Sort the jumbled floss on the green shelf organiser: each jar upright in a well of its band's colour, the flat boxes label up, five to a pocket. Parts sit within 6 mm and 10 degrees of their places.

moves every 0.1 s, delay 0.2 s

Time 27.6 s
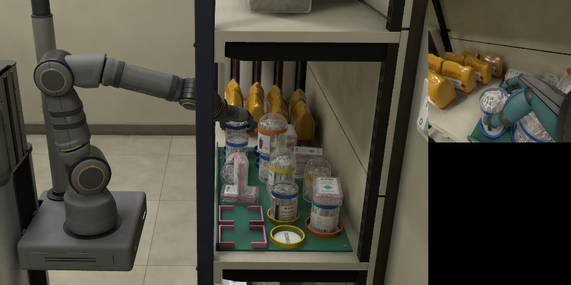C524 R514639592501576564600500498050t512508605i518571606m503571605e411590556

R501504500
R501502500
hold
hold
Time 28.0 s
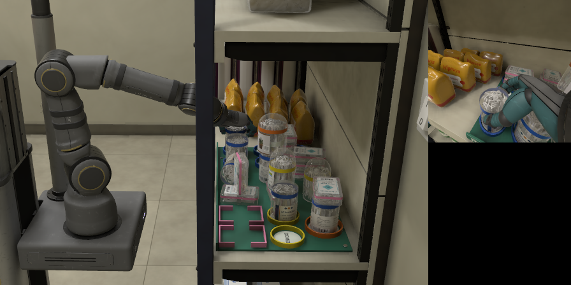C524 R514641592501576564600500499050t513508604i518571605m503571605e411590556

R501500499t500507500i500496500m500498500
Rt499500500i501500500m500499500
Rt500499500i500501500m500501500
Rt500499500i500502500m500502500
R500498498t500498500i500502500m500503500
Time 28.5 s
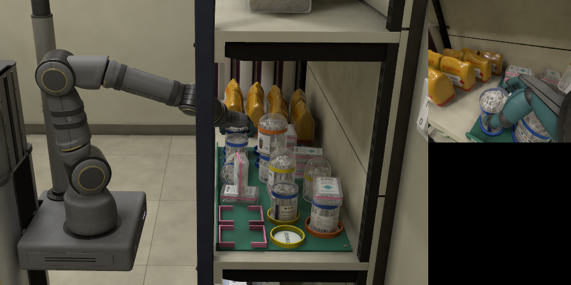C524 R514641592501576564600500498052t513507604i518572605m503571605e411590556

R500494495t500497500i500503500m500503500
R502485489498499500500t500492500i500508500m500508500
R505477484494499500500
R514474483491499500500i500505500
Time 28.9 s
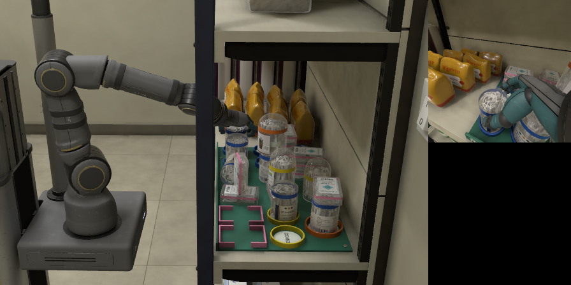C524 R514640591501576564600500498057t513505604i518575605m503574605e411590556

R524475486489500500500i500501500
R536480491487500500500
R544486495487500500500
R549493499487500499500
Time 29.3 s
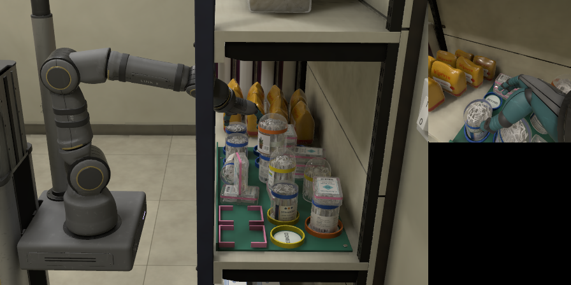C524 R521630585500585553600500499070t513498604i518581605m503580605e417589559

R550498501488500499500
R546502502489500499500
R539504502491500499500
R524503502
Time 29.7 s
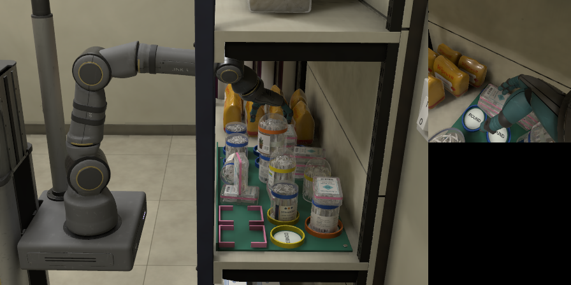C524 R539629584500592539600500500070t513498604i518581605m503580605e435591565

hold
hold
R500499499
hold
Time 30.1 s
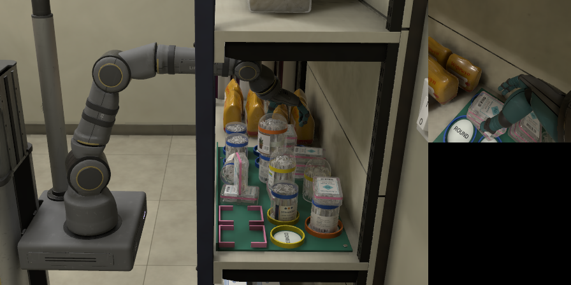C524 R545630585500594535600500500070t513498604i518581605m503580605e441592567

R500501499499501500500
R500506499499502500500
R501512500499503500500t500503500i500497500m500497500
R501516500t500509500i500492500m500492500
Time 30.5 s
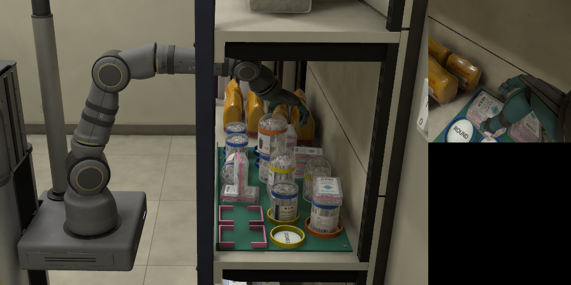C524 R545631585501594534600500499070t513498604i518581605m503580605e440592567

R500515500500502500500t500512500i500488500m500488500
R500512499t500504500i500498500m500499500
R500508499t500508500i500495500m500498500
R501505499t500501500i500499500m500499500
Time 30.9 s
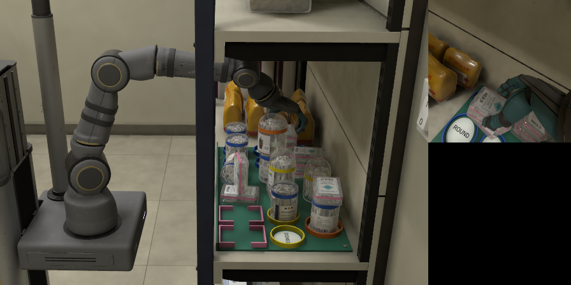C524 R545636585502594534600500496052t513507604i518572605m503572605e440592567

Rt500506500i500494500m500496500
Rt500511499i500492499m500495499
Rt501514499i499491499m500495499
R500496500
R498489499t501515499i499490500m500494500
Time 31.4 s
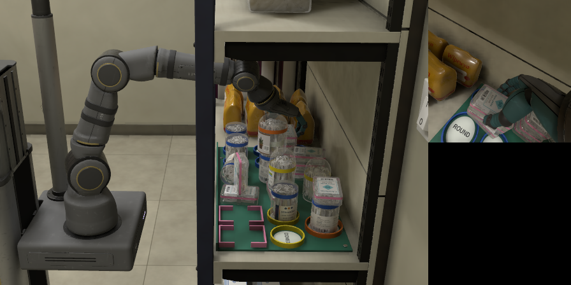C524 R545637585502594534600499496050t513508604i518571605m503572605e440592567

R490481497500504500500
R479474493500509499500
R468469490500514499500
R461467486500517499500
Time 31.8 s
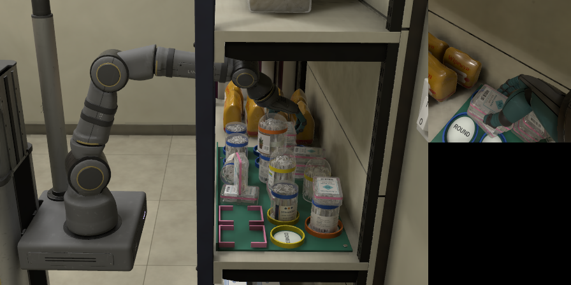C524 R544634584502594534600500495049t513509605i517570605m503571605e439592567

R458466480500520499500
R457467475500521499500
R459469467500522499500
R462472461500523500500
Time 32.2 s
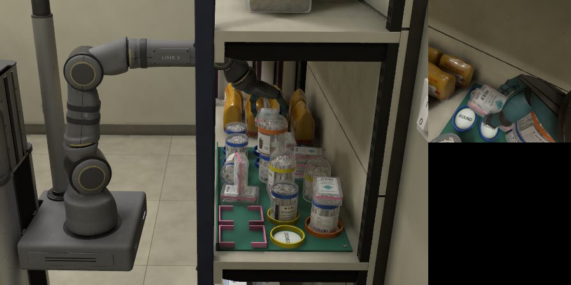C524 R530621579512594533596498471049t513509605i517570606m503571606e419589560

R468477453500523500500
R473483447501523500500
R479490440501523501500t500515498i500491499m501495499
R484496437501523501500e489503499
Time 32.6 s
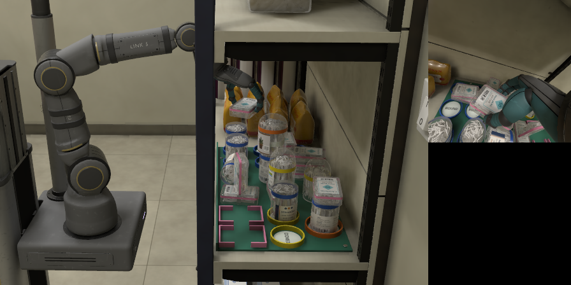C524 R517612567521593529586497449049t513509605i517570606m503571606e408590558

R490503435500523501500
R493508436500523501500
R496513437500523501500
R499518439500523501500
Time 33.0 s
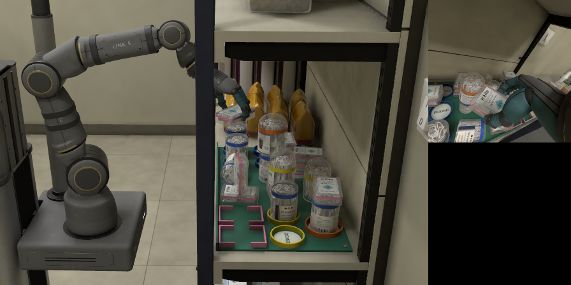C524 R511610545528593523567498426049t513509605i518570605m503571606e403592557

R501524443500523501500
R502530448500523501500
R503536457500523500500
R505541467500522500500
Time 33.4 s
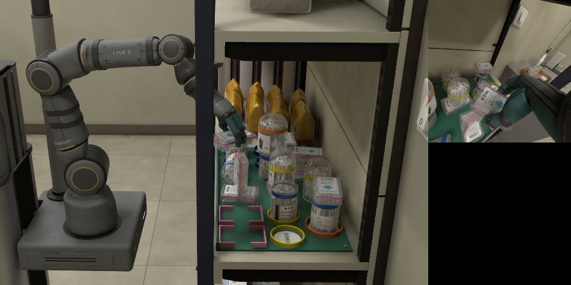C524 R509616522533593515543499410049t513509604i518570605m503571605e407591560

R507546480500521501500
R507548489500519501500
R508545498500517501500
R507537504500513501500
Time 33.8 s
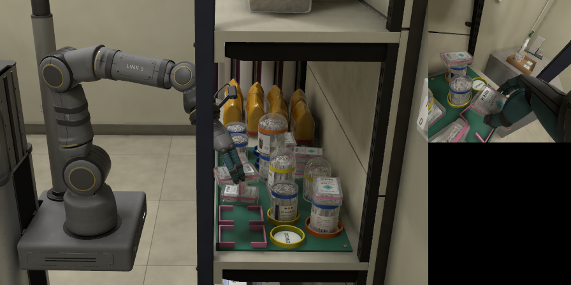C524 R511631509535594506517500401049t512509604i518570605m503571605e415589561

R505523505499508501500
R502511503499504500500
hold
hold
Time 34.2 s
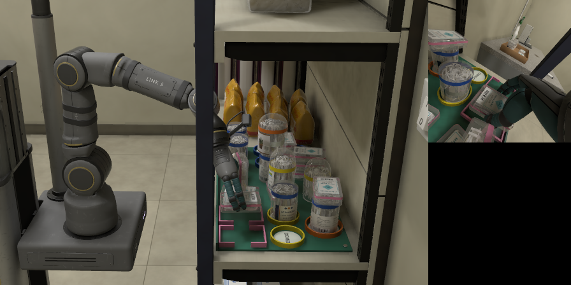C524 R513645509534594499499499400049t512509604i518570605m503571605e422589561

hold
R501503499501500499500
R501507499501500498500
R501511499
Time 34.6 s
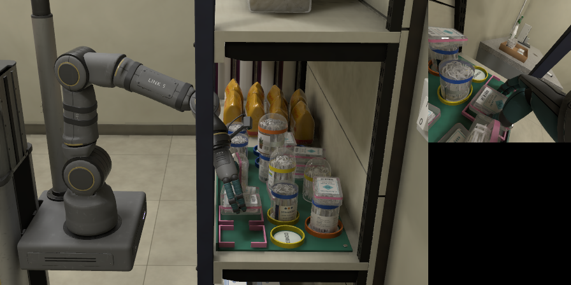C524 R513646509534594499498499400049t512509604i518570605m503571605e422589561

R501513500
R501512500
R501509500
hold
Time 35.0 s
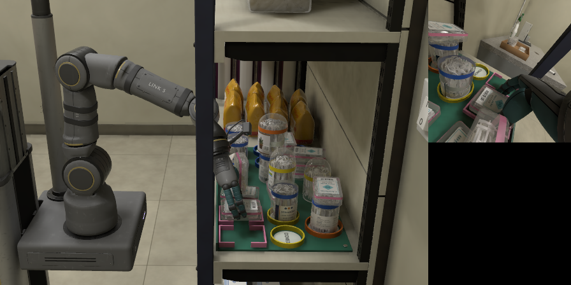C524 R513650509536593499498500400049t512509604i518570605m503571605e423589561

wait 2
R500501499t501511499i500493499m500496499
Rt500504500i500498500m500499500
Rt500499500i500501500m500501500
R501500500t500499500i500502500m500502500
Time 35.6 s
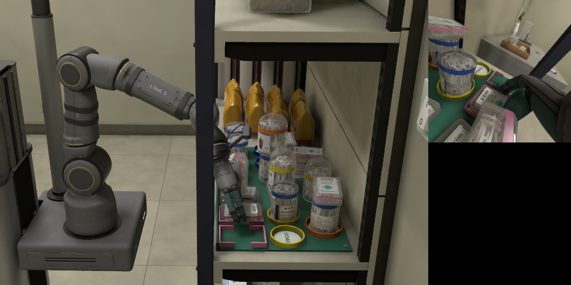C524 R513652509536593499498500400049t513508604i518570605m503571605e423589561

R501498500t500498500i500502500m500502500
R502493499500499500500t500498500i500503500m500503500
R510482496500495500500t500494500i500505500m500505500
R520471494500491500500t500497500i500503500m500502500
R529462498500486500500t500493500i500507500m500507500
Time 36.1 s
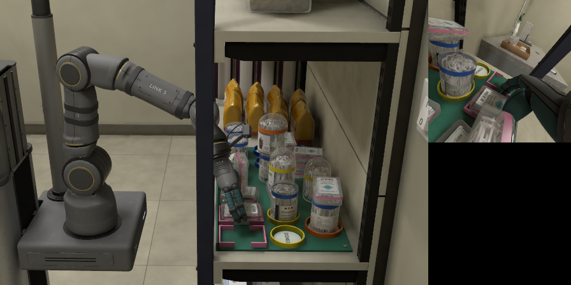C524 R514650509536593500499500400055t513506605i518573605m503574605e423589561

R532458507500483501500t500493500i500507500m500507500
R532457519500481501500m500506500
R530459530500480500500
R527464539500480500500
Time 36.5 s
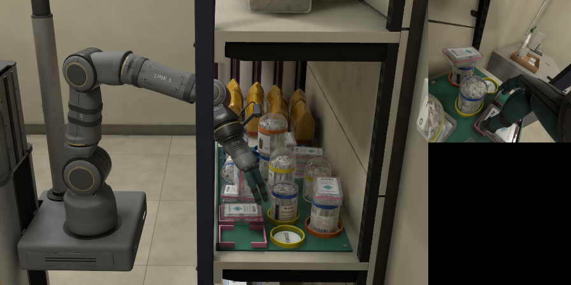C524 R524636509535594506516500401071t513498605i518581605m503581605e427589561

R524469543500481500500
R521477542500483500500
R518483536500486500500
R512490523500491500500
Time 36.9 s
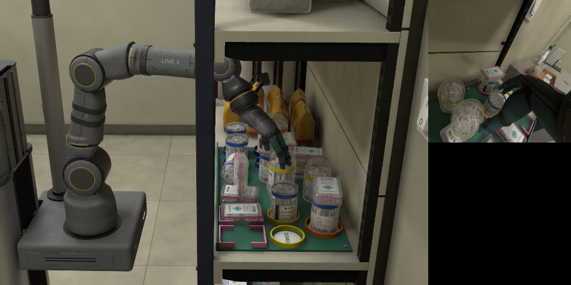C524 R533624523532594514540500408074t513496605i518583605m503583605e430590561

hold
hold
R500500500
hold
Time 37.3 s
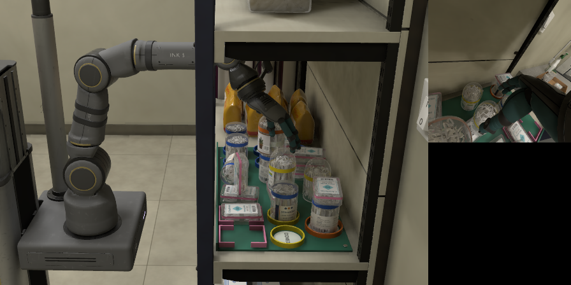C524 R537620531530594517549500413074t513496605i518583605m503583605e432590562

R500502500
R501509499
R501518499499501500500
R501525499
R501527500t500503500i500497500m500498500
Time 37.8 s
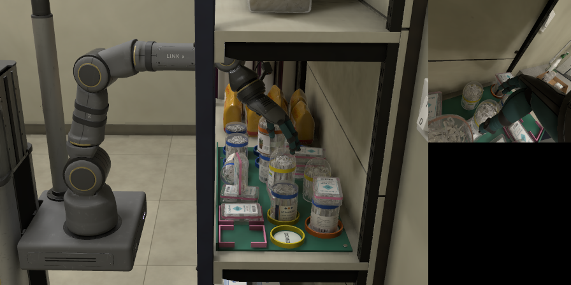C524 R537622531530594517549500413074t513496605i518583605m503583605e432590562

R501525500t500508500i500491500m500492500
R500522500t500512500i500488500m500488500
R500515500t500502500i500499500m500499500
R500509499t500507500i500496500m500498500
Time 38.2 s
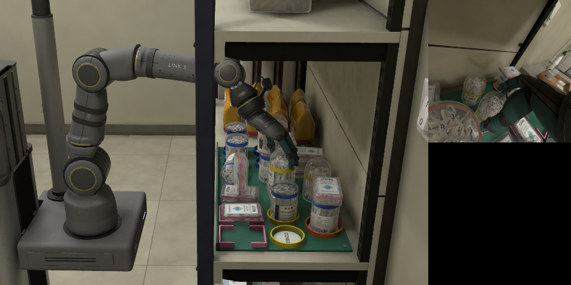C524 R537633531530594516548499412060t513502605i518575605m503576605e432590562

R501505499t500499500i499500500m500497500
Rt500504500i500496500m500496500
Rt500509500i500494500m500496500
R500500500t500514499i500491500m500496499
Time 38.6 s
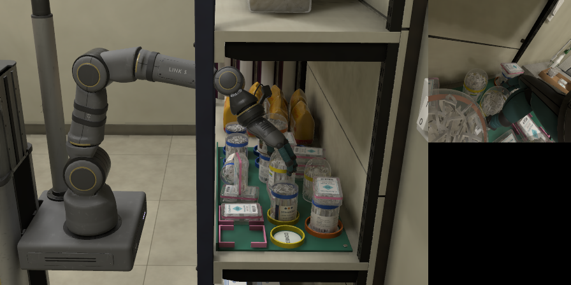C524 R537635531530594516548499412056t513505605i518574605m503574605e432590562

R500495500
R500488499t501514499i499491499m500495499
R501476494500500499500i499490499m500494499
R501468488499500498500
R501463479499500497500i500491500
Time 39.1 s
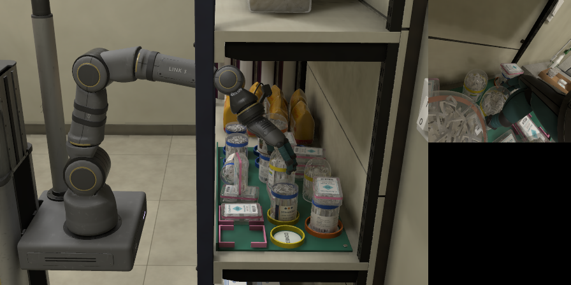C524 R537634531530594516548499412053t512507605i518572605m503573605e432590562

R500464469498500496500
R500471457
R499480448498500497500
R499490443
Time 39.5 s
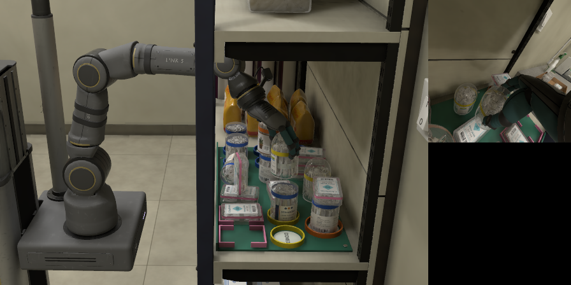C524 R538621525533593515548497412053t513507605i518572605m503572605e432590561

R498498441
R498507444500500501500
R498517450501500502500
R499528462501500503500
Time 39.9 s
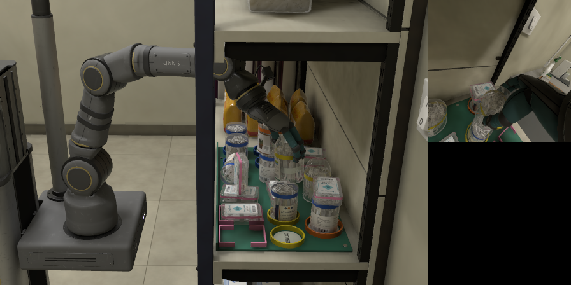C524 R537616505535593513548494413053t513507605i518572605m503572605e438592557

R499537473501500503500
R499541486502500503500
R499539494
R500526499
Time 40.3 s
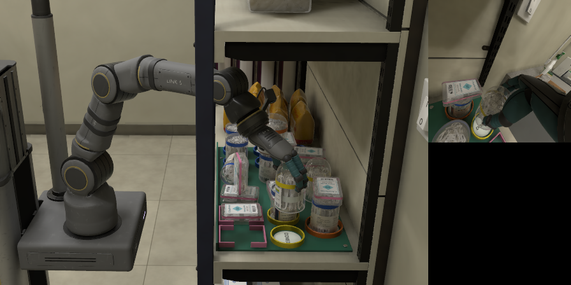C524 R536625490532594515549497413053t513507605i518572605m503572605e444595552

R500512500500500501500
hold
hold
hold
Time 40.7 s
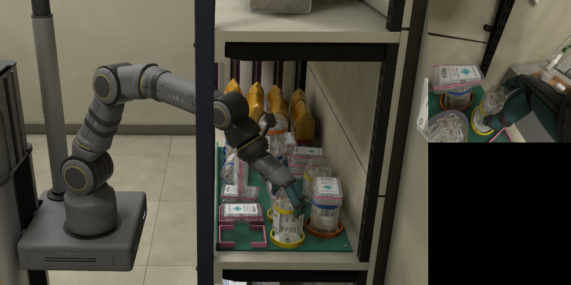C524 R536636488530594516549499413053t513507605i518572605m503572605e445595551

R501503500501500500500
R502506499
R502509499
R501510500
R500509501
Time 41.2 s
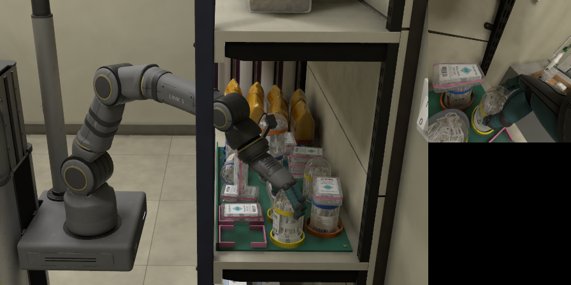C524 R536637488530594517549500413053t513507605i518572605m503572605e445595551

R500507500
hold
hold
hold
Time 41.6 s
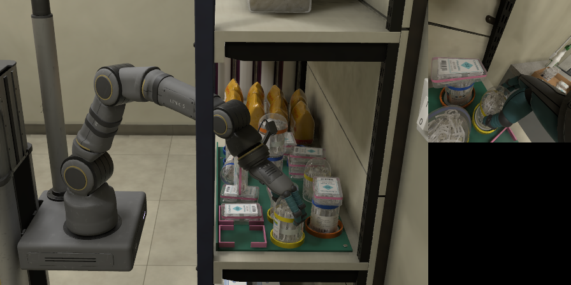C524 R536641488530594517549500413053t513507605i518572605m503572605e446595551

hold
Rt500514499m501495500
R501500500t500507500i500495500m501498500
Rt501500500i500499500m499500500
R500501500t500499500i500501500m499501500
Rt500499500i500502500m500502500
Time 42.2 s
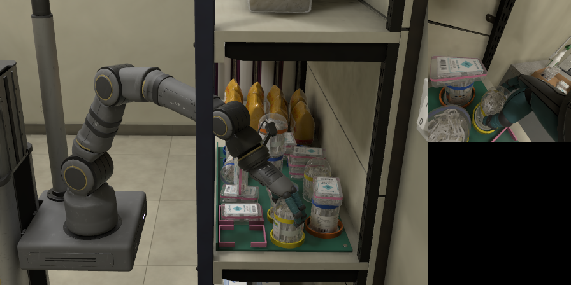C524 R536641488530594517549500413053t513506605i518572605m503573605e446595551

R500499500t500498500i500503500m500503500
R500496500t500498500i500503500m500503500
R504487502500499500500t500492500i500508500m500508500
R509476505499496501500
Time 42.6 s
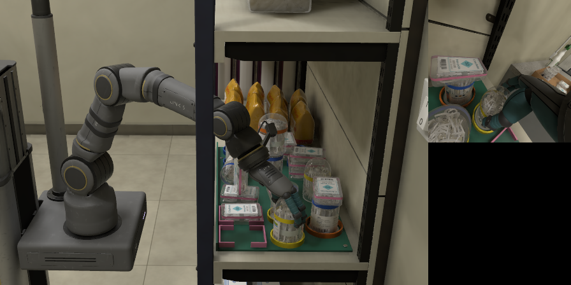C524 R536641488530594517549500413057t513504605i518574605m503574605e446595551

R515467512498492501500t500496500i499504500m501504500
R519464520498489501500
R521467530498487501500
R522473539498486501500i500499500
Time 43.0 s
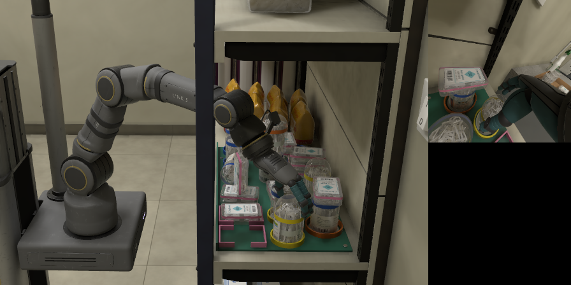C524 R539632491528594517554500416072t513497605i518581606m503581605e448597550

R522481548497485501500
R522488554497484501500
R522494558497483502500
R521500561498482502500
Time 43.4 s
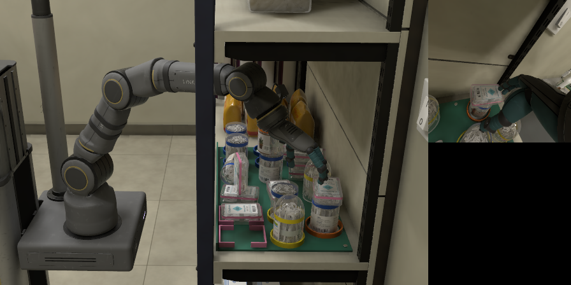C524 R547623506523595519568498427070t513498605i518580606m504581605e450597552

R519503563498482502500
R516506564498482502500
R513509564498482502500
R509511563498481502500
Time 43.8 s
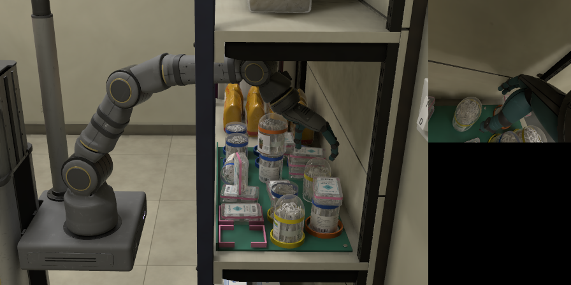C524 R555623528516597520583498444070t513498605i518580606m504581605e452598556

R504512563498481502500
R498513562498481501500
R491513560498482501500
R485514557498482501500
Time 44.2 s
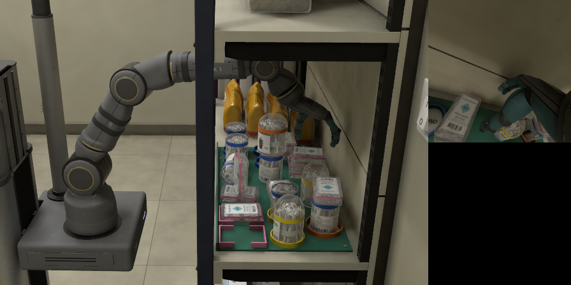C524 R558627551509598520594499465070t513498605i518580606m504581605e452597561

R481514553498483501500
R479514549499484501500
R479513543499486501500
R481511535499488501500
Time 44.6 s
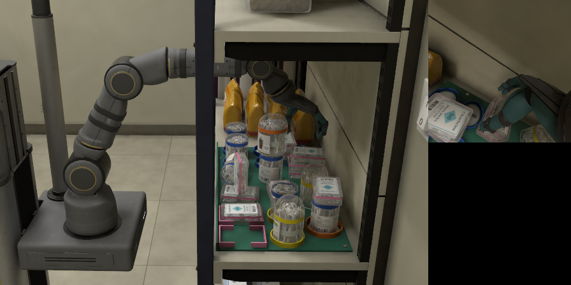C524 R553632572504598519599499487070t513498605i518580606m504581605e446594564

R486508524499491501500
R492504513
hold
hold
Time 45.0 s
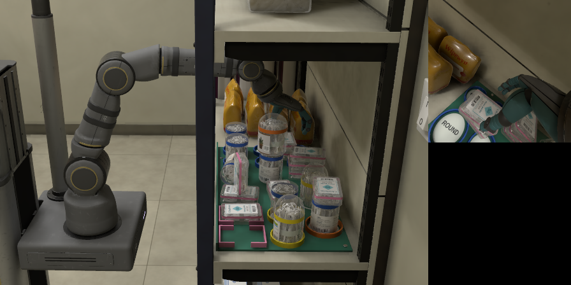C524 R547636584500598517600500500070t513498605i518580606m504581605e442593565

hold
R500506498500502500500
R499513498500504500500t500502500i500498500m500497500
R499517499t500508500i500492500m500492500
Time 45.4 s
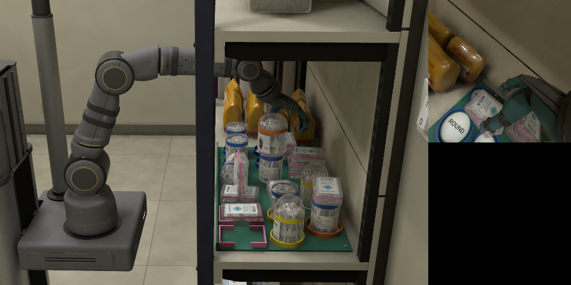C524 R546636585500598517600500501070t513498605i518580606m504581605e442593565

R500515499t500511500i500489500m500488500
R500511499t500508500i500494500m500493500
R500508499t500504500m500499500
Rt500508500i500496500m500498500
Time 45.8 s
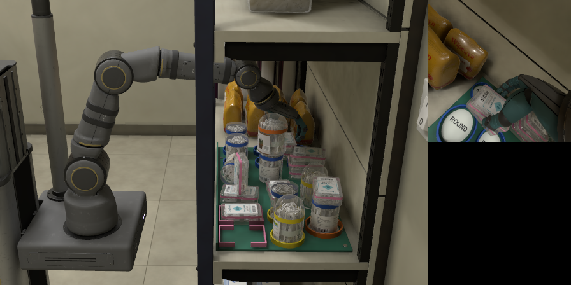C524 R546642585500598517600500498052t513506605i518571606m504571605e441593565

R500503500t500513499i500492499m500496499
hold
R501500499t501513498i500490499m500494499
R501495499m500493500
R502489498500501500500t501513499
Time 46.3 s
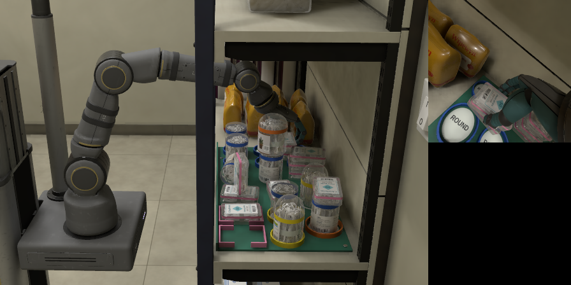C524 R545643585500598517600500498050t513509605i518571605m504571605e441593565

R506480491500505500500
R512473481500509500500
R519470470500514500500
R522471461500517500500
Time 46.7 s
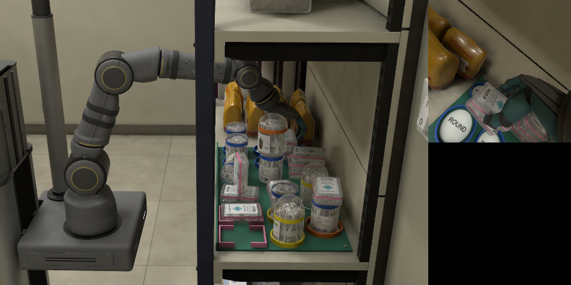C524 R546640584501599517600500496049t513508604i518570605m504570606e442593565

R522475453500520501500
R519479447500522500500
R514484443500522500500
R508487442500523500500
